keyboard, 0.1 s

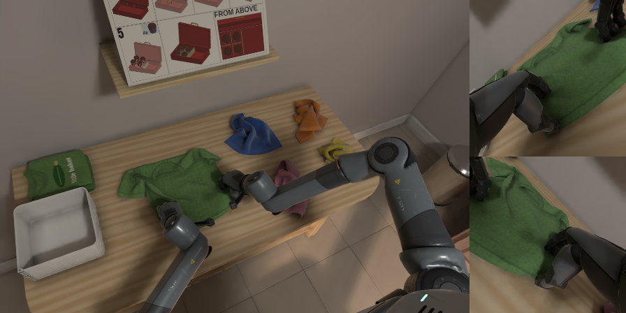R 79 968 531, 0 100 -1, -56 1 83, 59, tips 17 9 124, 27 84 125, 6 85 125, -16 85 121. L -97 970 416, 0 100 1, 45 1 -89, 59, tips 17 -9 123, 27 -84 125, 6 -84 124, -16 -85 121. Base. Camera 1757, 8 81 58, 100 -10 0

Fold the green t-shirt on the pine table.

R> f2 x1 thumb 0 1 0 ring 0 -1 0 L> x1 thumb 0 -1 0 index 0 1 0
